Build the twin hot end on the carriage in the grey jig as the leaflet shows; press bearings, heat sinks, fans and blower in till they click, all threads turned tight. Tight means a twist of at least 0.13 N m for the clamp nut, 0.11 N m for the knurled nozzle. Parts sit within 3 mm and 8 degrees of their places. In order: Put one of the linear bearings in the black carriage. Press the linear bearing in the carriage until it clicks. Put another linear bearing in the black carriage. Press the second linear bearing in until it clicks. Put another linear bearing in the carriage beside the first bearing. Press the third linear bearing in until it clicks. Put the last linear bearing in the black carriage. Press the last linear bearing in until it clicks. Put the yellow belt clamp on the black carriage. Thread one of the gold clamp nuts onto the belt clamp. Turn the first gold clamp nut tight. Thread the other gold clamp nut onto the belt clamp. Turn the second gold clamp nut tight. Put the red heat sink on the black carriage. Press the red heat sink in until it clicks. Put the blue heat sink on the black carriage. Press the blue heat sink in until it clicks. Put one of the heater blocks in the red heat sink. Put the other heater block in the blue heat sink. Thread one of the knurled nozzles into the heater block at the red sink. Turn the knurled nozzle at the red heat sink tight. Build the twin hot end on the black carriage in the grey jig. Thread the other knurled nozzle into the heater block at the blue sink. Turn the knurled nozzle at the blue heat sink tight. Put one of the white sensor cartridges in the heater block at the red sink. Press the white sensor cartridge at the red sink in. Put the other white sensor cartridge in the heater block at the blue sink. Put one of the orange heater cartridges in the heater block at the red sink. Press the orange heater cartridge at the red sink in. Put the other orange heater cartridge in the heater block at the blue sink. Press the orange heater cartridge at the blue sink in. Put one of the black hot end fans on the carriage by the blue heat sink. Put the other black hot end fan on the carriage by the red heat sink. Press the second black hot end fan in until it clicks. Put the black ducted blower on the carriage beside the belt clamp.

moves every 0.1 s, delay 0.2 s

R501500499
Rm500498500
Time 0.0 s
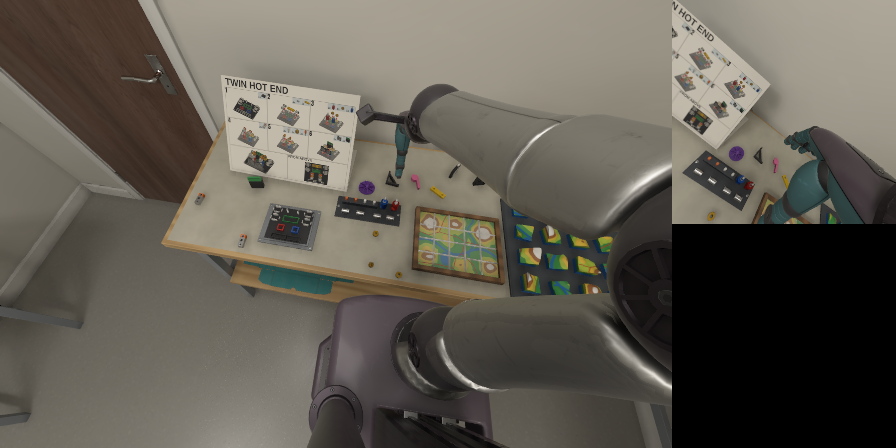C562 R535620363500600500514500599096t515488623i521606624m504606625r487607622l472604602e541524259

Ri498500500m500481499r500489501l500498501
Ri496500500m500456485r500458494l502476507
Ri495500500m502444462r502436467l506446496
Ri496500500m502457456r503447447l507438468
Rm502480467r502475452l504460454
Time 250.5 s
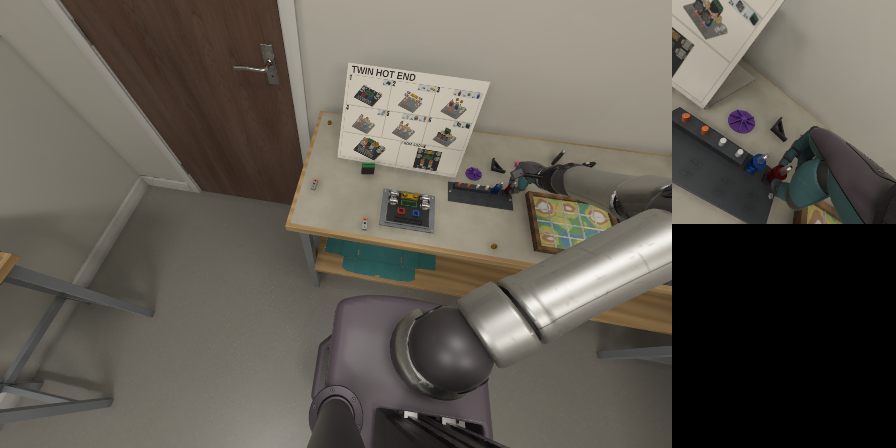C562 R644685378501600505519495598009t515530624i515562625m507545564r490543557l478541552e615576288

R475457495
R460463491
R448475488
R440487487
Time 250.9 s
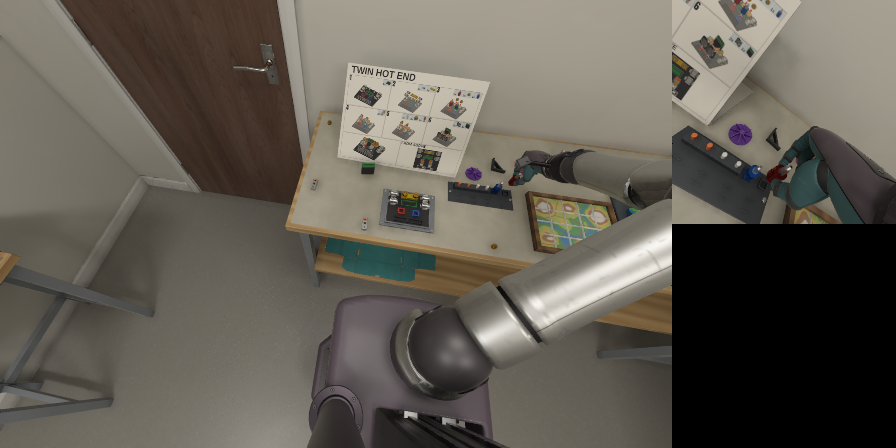C562 R639672377501600505519495598009t515530624i515562625m507545564r490543556l478541552e610566286

R437495486500500501500t501510498i502490497
R436498486t501512497i502488496
R437500485t501514496i502486495m500500499l500501499
R437499486t501515495i502485495
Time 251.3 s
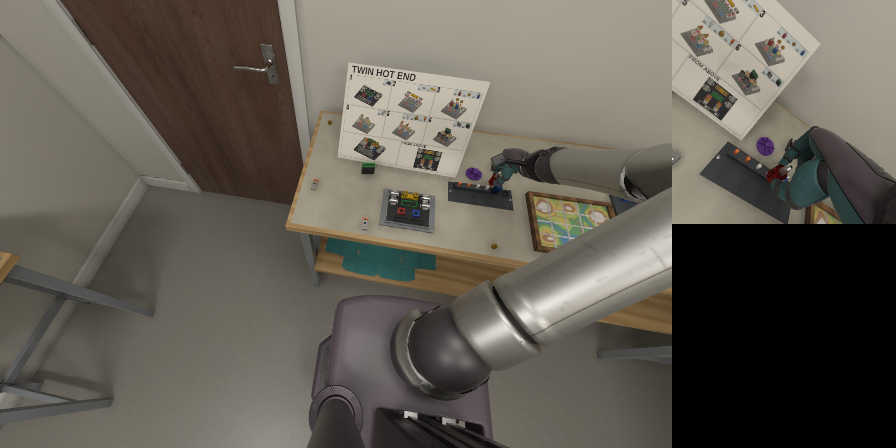C562 R618669377501600505519495598009t515530624i515562625m507545564r490543556l478541552e598556287

R437500485t502517495i503484495
R437499485t502518494i503483494e475485506
R437500485e475486506
R437499485500500501500e473487508
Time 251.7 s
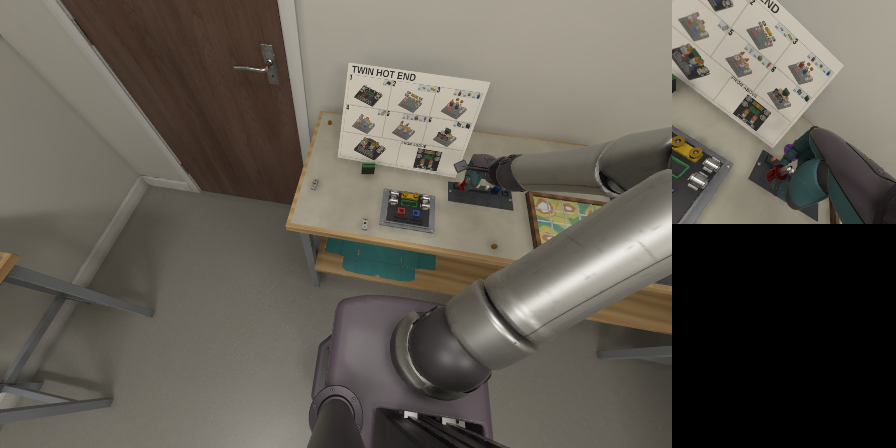C562 R592669371500600505519495598008t515530624i516562625m507545563r490543556l478542551e588549288

R437500486e470489511
R438504486e471492515
R440510486
R450523488
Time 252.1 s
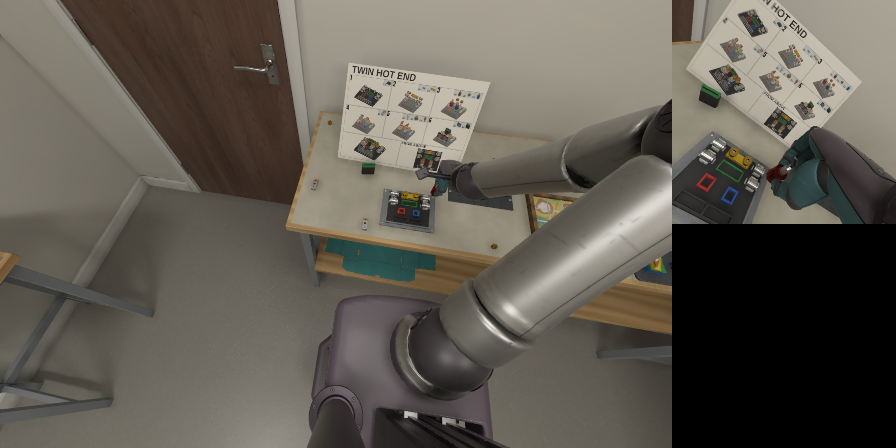C562 R570669366500600505519495598008t515531624i516562625m507545563r490543556l478542551e579544291

R462532490t501515496i502484495r500500499
R478535494t501510498i501489497
R490530497t501508499i501492498
R497518498t501508498
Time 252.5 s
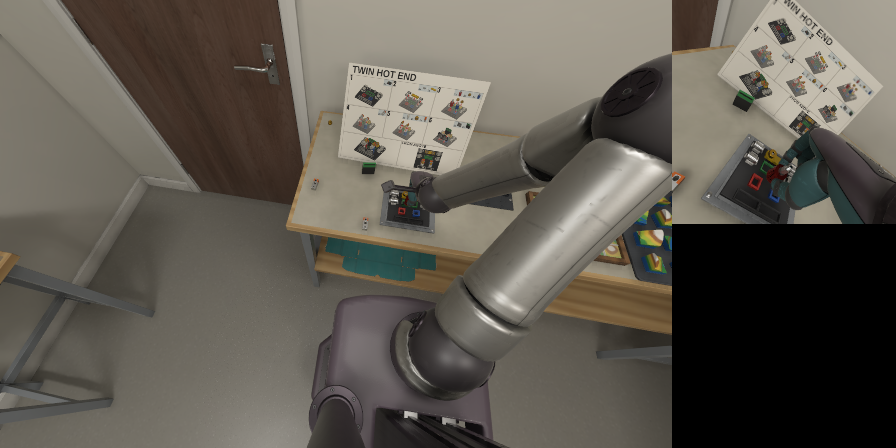C562 R553678363500600505519495598008t515530624i515562625m507545563r490543556l478542551e574547301

Rr500500501
R500501499l501499501
hold
hold
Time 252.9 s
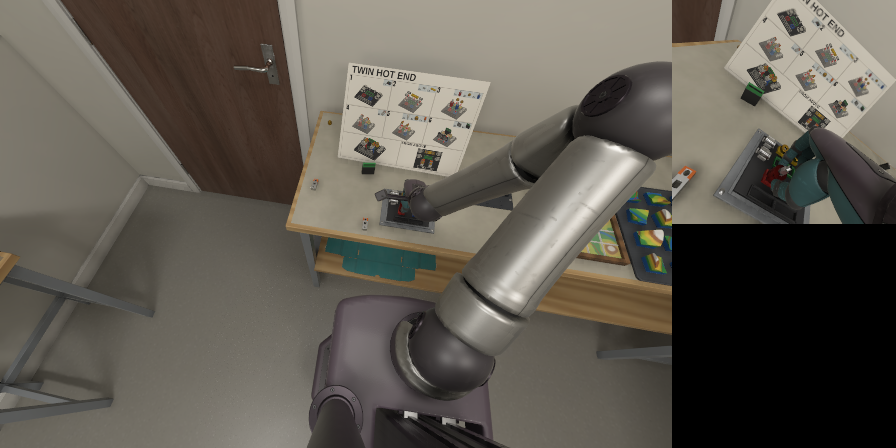C562 R551684362500600505519495598009t515530625i515562626m507545563r490543556l478542551e577554308

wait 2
R501500499500500501500
R502500500
R502502500
R501503500
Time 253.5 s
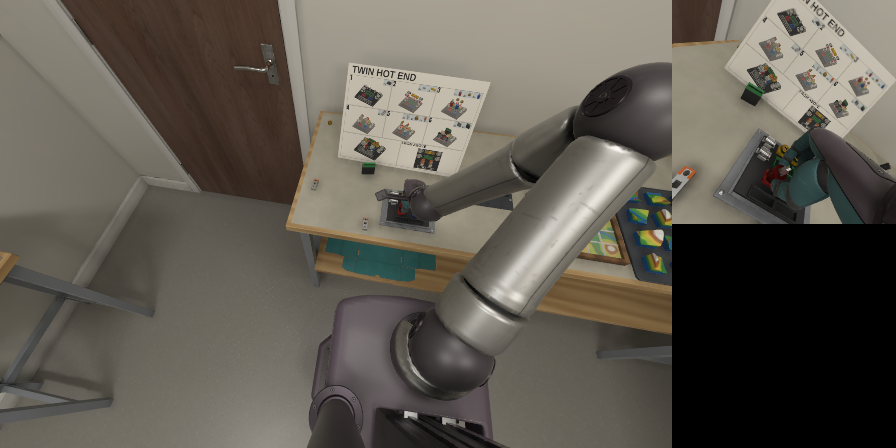C562 R551685362499600505519495598009t515530625i515562626m507545563r490543557l478541552e577554308

R500504499
R500504499
R500504499
R500504499
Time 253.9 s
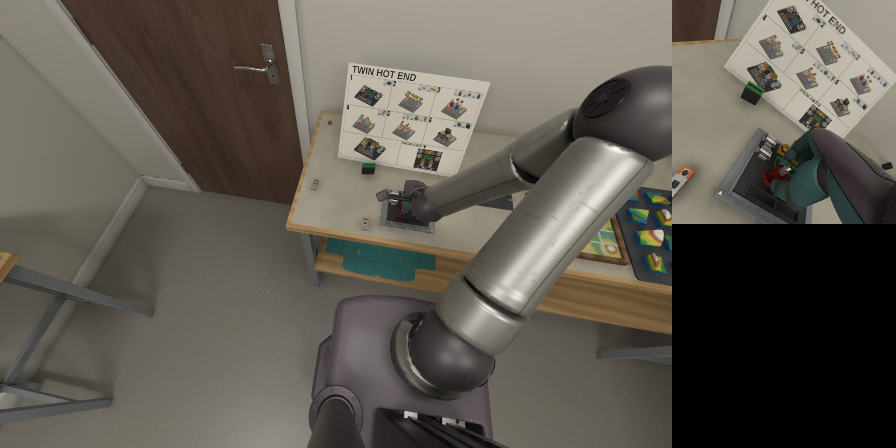C562 R552686363499600505519496598009t515530625i515562626m507545563r490543557l478541552e578555309

Rm500500501
R500501499
hold
hold
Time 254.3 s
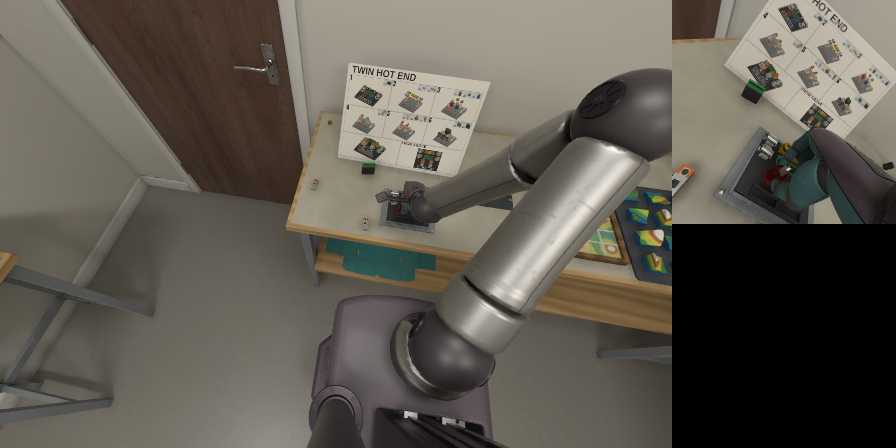C562 R552687363499600505519495598009t515530625i515562626m507545563r490543557l478541552e579557310

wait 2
Rt501506498i501494498
Rt500502500i500498500
Rt500499500i500501500
Rt500497500i500503500
Rt500495500i500504500
Rt500496500
Rt500499500i500503500m500500502r500499502l500499502
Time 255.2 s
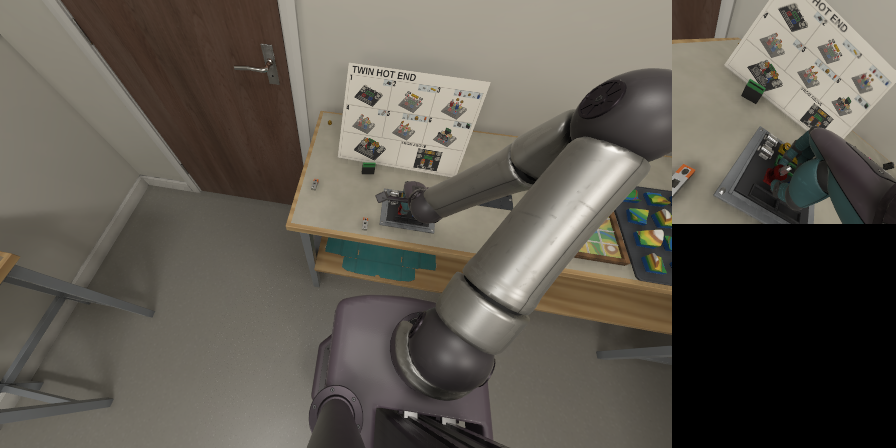C562 R552687363499600505519495598011t515528625i515564626m507545564r490543557l478541552e579557310

Rm500499505r500500503
Rm499500506r500498506l500498505
Rm499500506r500500504l500500504
Ri500499500m499501504r499500503l500500503
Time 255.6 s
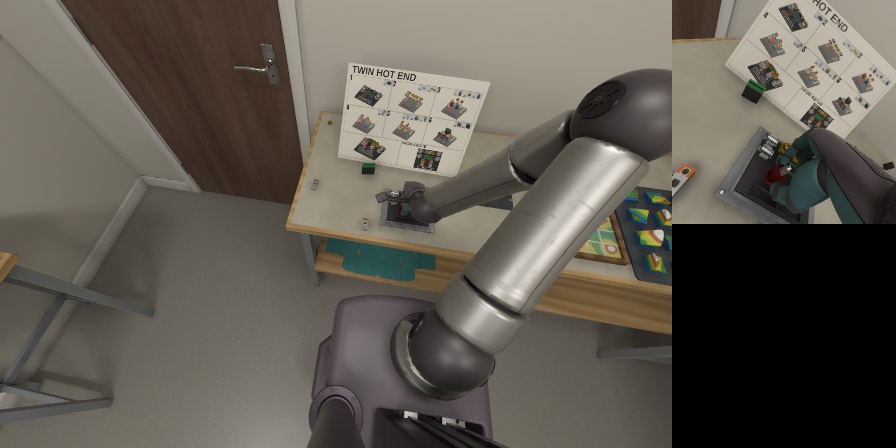C562 R552687363499600505519495598016t515525625i515568626m507544566r490542558l478540553e579557310

R500496499m500500502r500500502l501500502
R500493499500500499500m500500502r500500502l500500502
R499490499
R499491499500500498500m500500502r500499501l500500502
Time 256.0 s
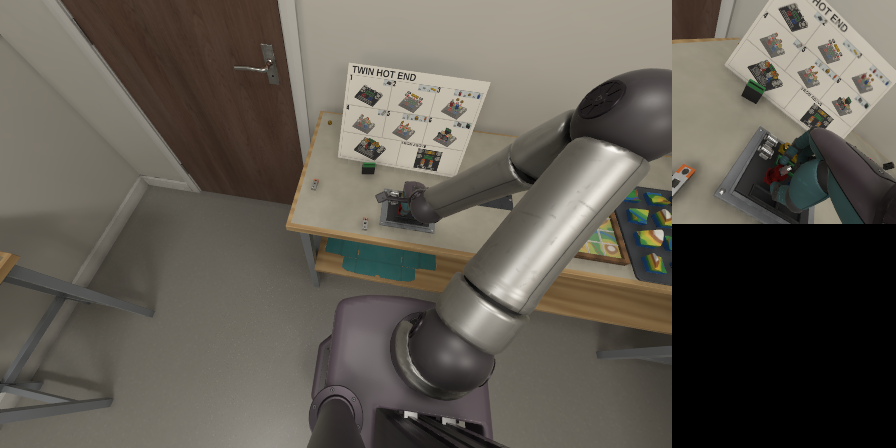C562 R552687363499600505519495598016t515526624i515568626m506545571r490542563l478540557e579557310

R499493499r500499501
hold
Rm500499501r500499501
hold
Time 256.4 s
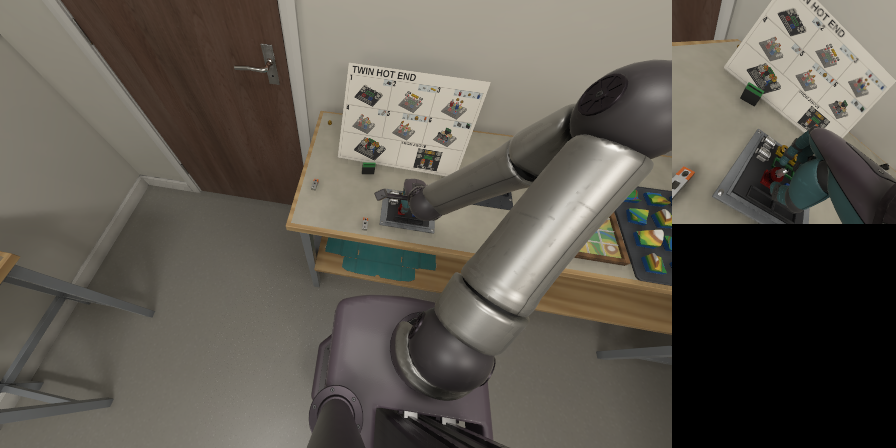C562 R551684363501600505519495598015t515526624i515567626m506544573r490541565l478540559e576554308

hold
Rt500511500i500494500
hold
Rt500505500i500493500
Rt500502500i500495500
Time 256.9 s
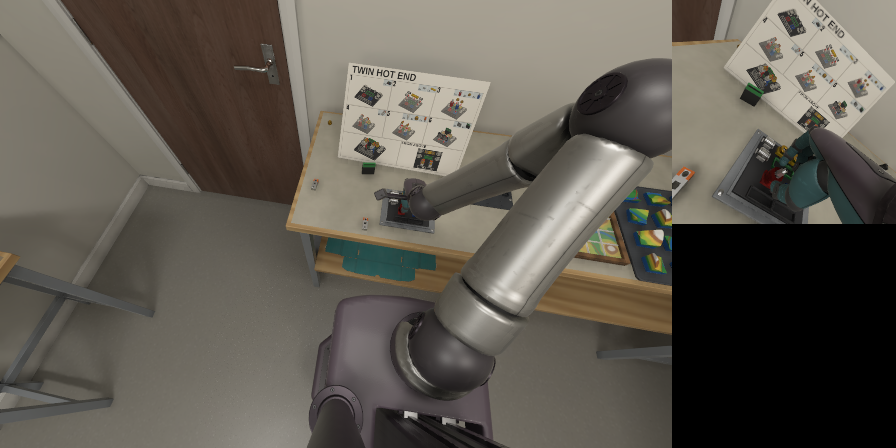C562 R551684363501600505519495598013t515527625i515566626m506543574r490540566l478540560e576553308

Rt501503498i501495498m500500499l501500499
Rt501507497i501494497m500500497r500500497l501500498
Rt501510497i501491497l501500497
Rt500507499i500494499m500500497r500500497
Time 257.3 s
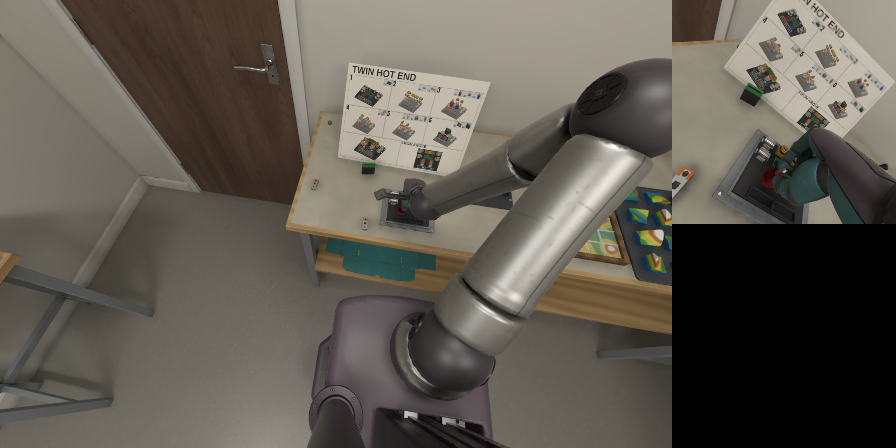C562 R551684363501600505519495598000t515535624i516558625m506543574r490540566l479540559e576553308

Ri501494499m500500497r500500497l500500498
Rt501508498i501493498m500500497r500500497l500500498
Rt501509497i502491497m500500497l500500498
Rt501510497i502490497m500500497r500500497l500501498
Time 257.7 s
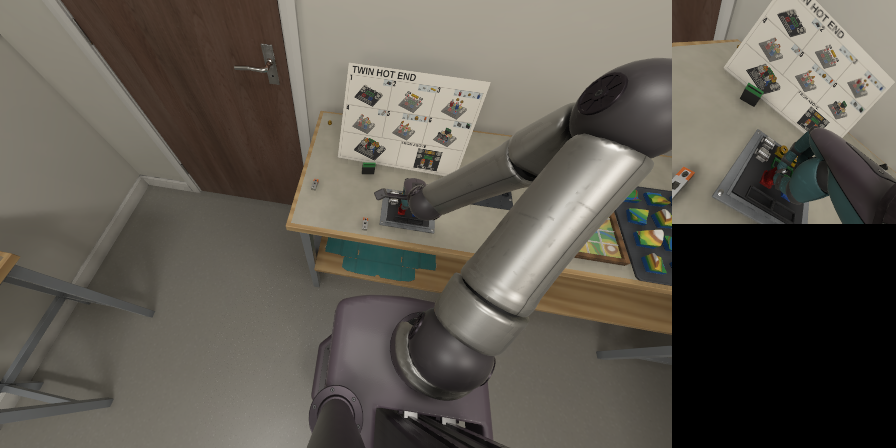C562 R551684363501600505519495598000t515538624i516556625m506543570r490540562l479540556e576553308

hold
Rm500500497r500501497l500501498
R500502499t501508497i501492497m500500497l500501498
R500504498t501506498i500495498l500501498
R500507498t501504499i500497499m500501499r499502499
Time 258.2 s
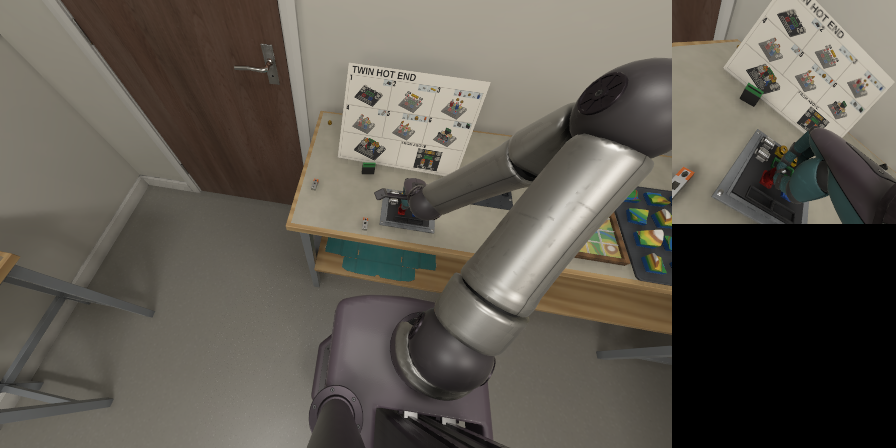C562 R551684363501600505519495598000t515538624i517555625m506544566r490540558l478541553e576553308

R500509498m500501501r499502500
R501512497500500500500t501507498i501494498l500500501
R500514496t501508497i501493497m500501500l501500500e511515509
R501515496t501509497m500500499r500500499l500500499
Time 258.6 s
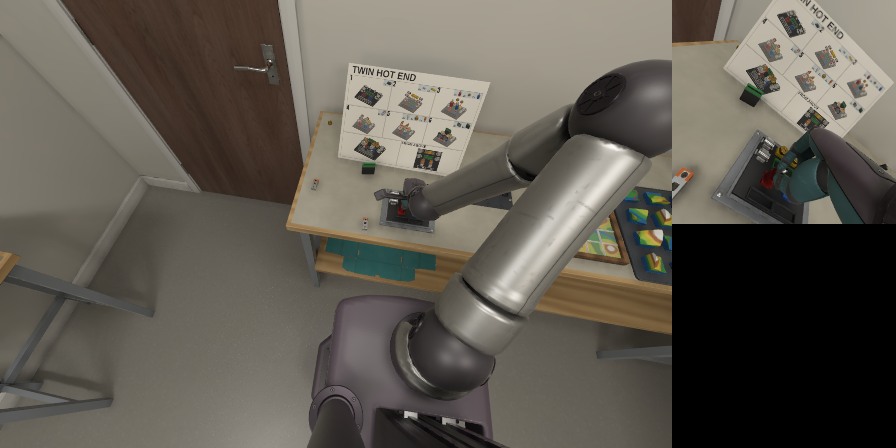C562 R551684363501600506519494598000t515538624i516555625m507544564r490542557l478542552e576554309

Rt501510497i501491497m500500498
R500515497r500501499
hold
hold
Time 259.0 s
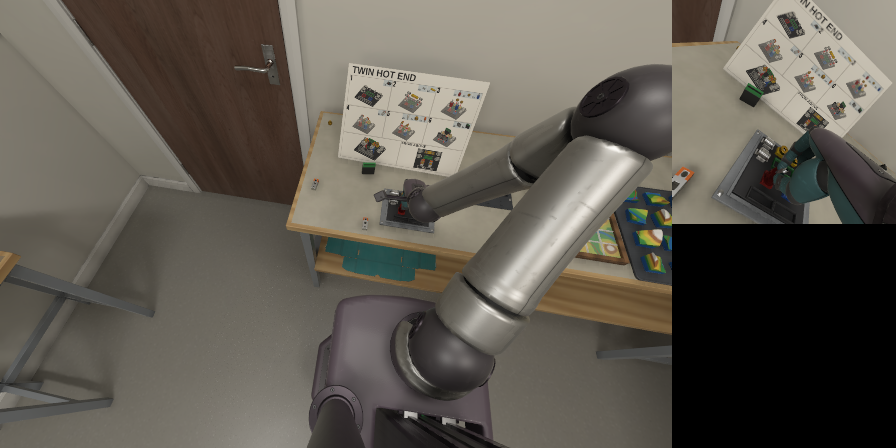C562 R553682364501600507519493598000t515538624i516555624m507545563r490542556l478542551e580553310

R501507498t501508498i501493498
R501498499t500503499i500498499
R501487499t500499500i500501500
R503476500t500496500i500503500
R513467502t500495500i499505500
R527466505t500487500i499512500m500499505r500500503l501498504
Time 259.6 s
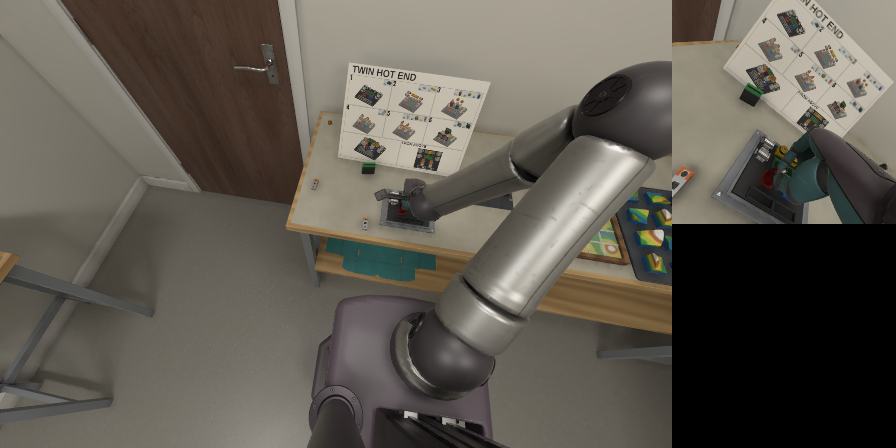C562 R552683363501600505519495598000t515537624i516556625m507545563r490543556l478542551e576553307

R543474510t500489500m500499504r500498506l500499503
R554484513i499508501m500498505r500496505l501498506
R559492514i500504501m500500506r500498505l500500503
R560496514r500500502l500500503
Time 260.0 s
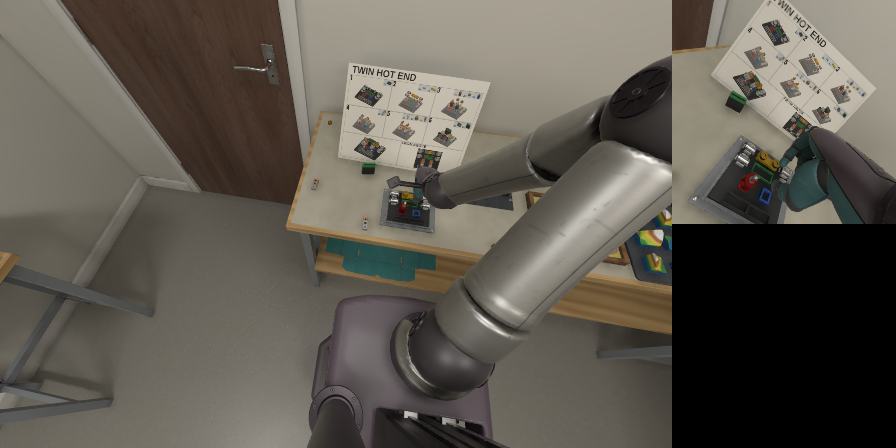C562 R560672365501600505519494598014t515526624i515566625m507544567r490543559l478540554e573544297

R560497514m500501504r500500502l500500502
R560497514r500500502
R560498514m499500502r500500502
R560498514r500500502l501500501
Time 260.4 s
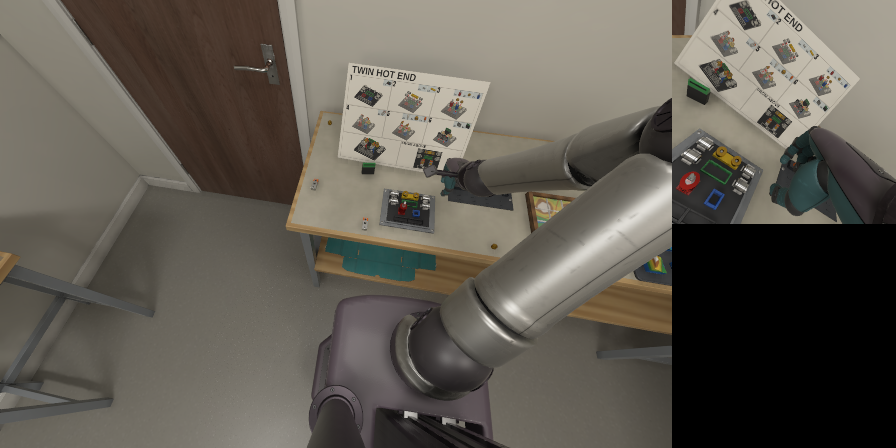C562 R581670370501600505519495598018t515524624i515570626m507544572r490541563l478540557e582546292

R560498514
R560497514
R559498514
R559500514
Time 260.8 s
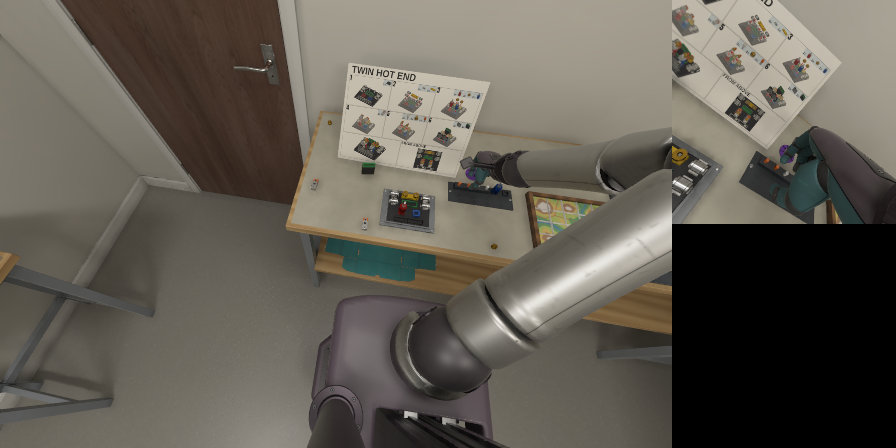C562 R600670375501600505519495598018t515523624i516570626m506543574r490540566l478540559e591552289

R555507513e523527506
R548514512e522529509
R532521508e519528509
R517523504
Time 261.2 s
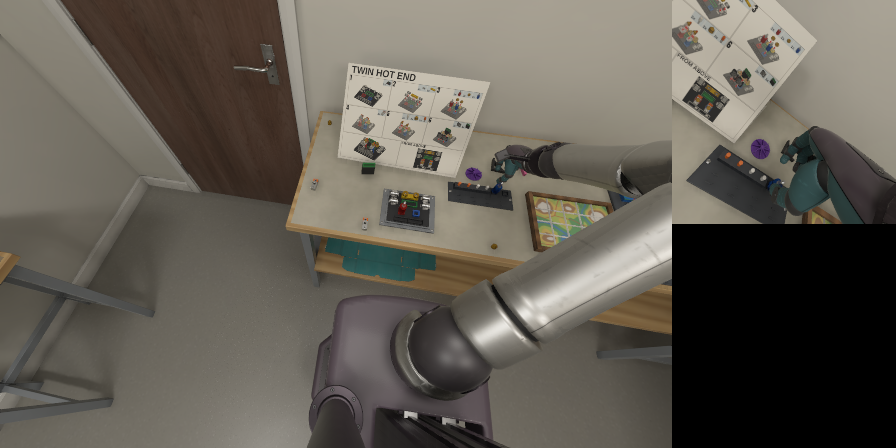C562 R624670381501600505519495598018t515523624i516570626m506543574r490540566l479540559e600560290

R506516501
hold
R499501499
hold
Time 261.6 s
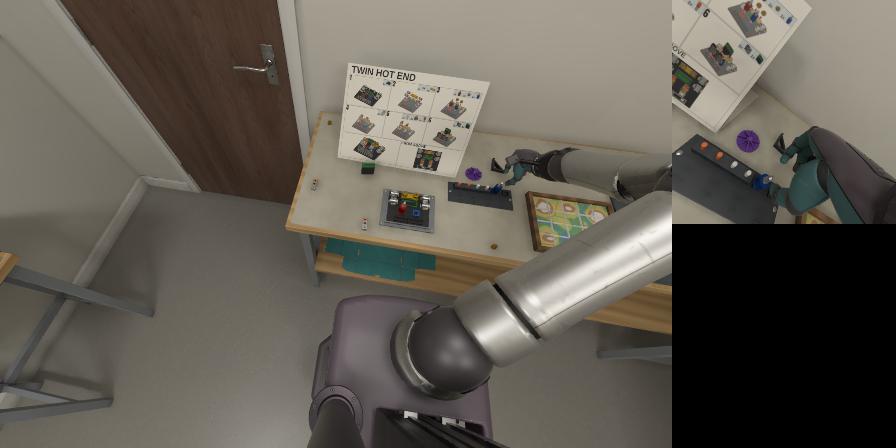C562 R635675380500600505519495598018t515523624i516570626m506543574r490540566l479540559e608566289

hold
R499499499500499500500
hold
R499502499
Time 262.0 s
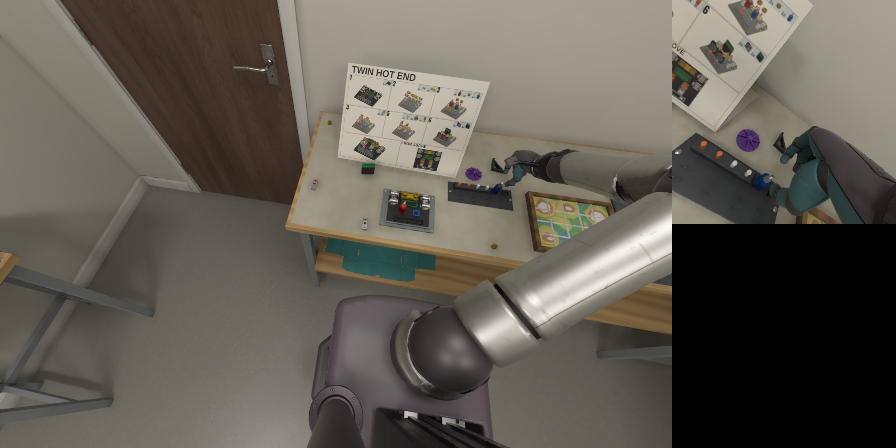C562 R635676380501600505519495598018t515523624i516570626m506543574r490540566l479540559e608566289

R499508499
R499514499
R499519499
R499520499
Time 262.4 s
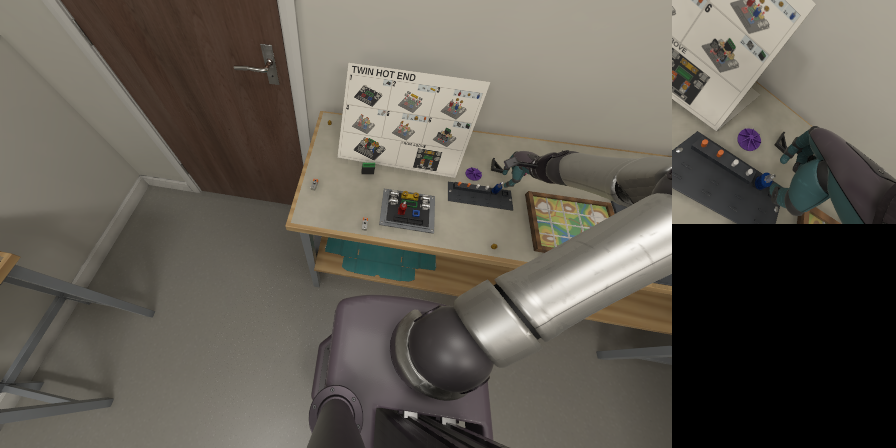C562 R635678380501600505518495598018t515523624i516570626m506543574r490540566l479540559e609567289

R499519499
R499516499
R499513499
R499509500
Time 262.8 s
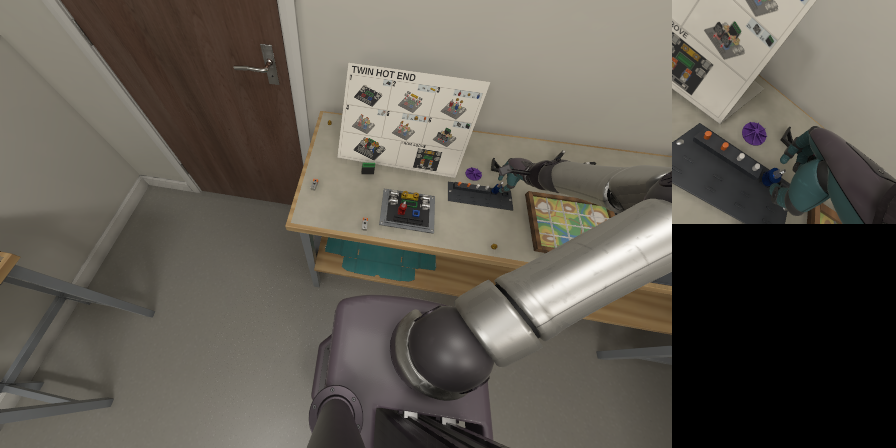C562 R635685380501600505518495598018t515523624i516570626m506543574r490540566l479540559e612572290

hold
hold
R499499499
hold
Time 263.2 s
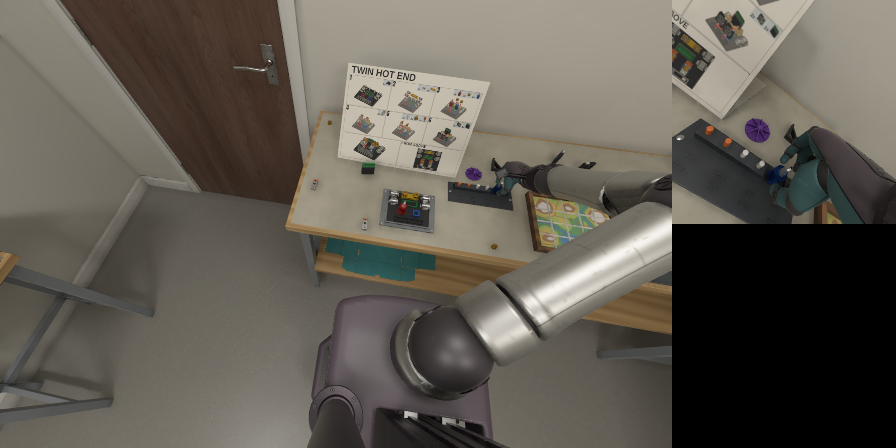C562 R635688380501600505518495598018t515523624i516570626m506543574r490540566l479540559e613575290

hold
Rt500504501i499495500
hold
Ri500494500
Rt500505500i500494500
Rt500506500i501494500
Ri501494500
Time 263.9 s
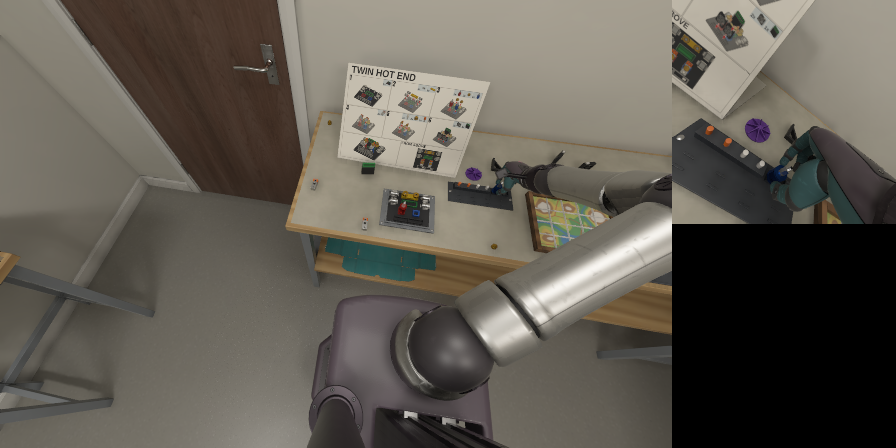C562 R635688380501600505518495598014t515526625i515566626m506543574r490540566l479540559e613575290

Rt501504498i501495498
Rt501510497i501488496m500500498r500500498l500500499
Rt502517494i503483493m501500497r500500497l500500497
Rt502519494
